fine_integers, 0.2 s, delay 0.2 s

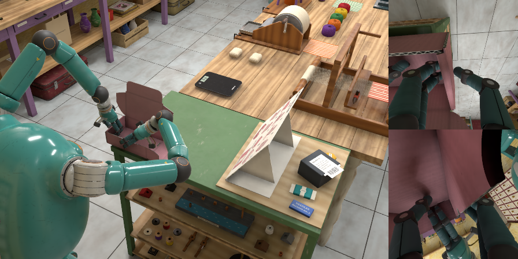R 444 4 889, -36 66 -66, -92 -14 37, 42, tips 0 -51 149, 12 6 145, -12 10 146. L 491 115 879, 22 1 -97, 2 100 2, 11, tips 0 9 141, 12 -21 146, -12 -17 148. Base. Camera -493 -967 2057, 65 42 -63, 56 -83 2
44425,435,88906,-18804,18975,11627,4164,0,-5074,14864,1152,571,14471,-1151,1030,14587,49053,11541,87858,317,29161,188,1094,0,899,14058,1152,-2074,14561,-1151,-1735,14834,0,0,0

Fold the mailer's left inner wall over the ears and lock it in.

44424,-45,87300,-18739,19750,11982,4318,0,-5933,14722,1152,-51,14154,-1152,153,14189,49567,11271,88438,-127,29506,198,1016,0,872,14047,1151,-2042,14550,-1152,-1595,14799,-11,-4,-1
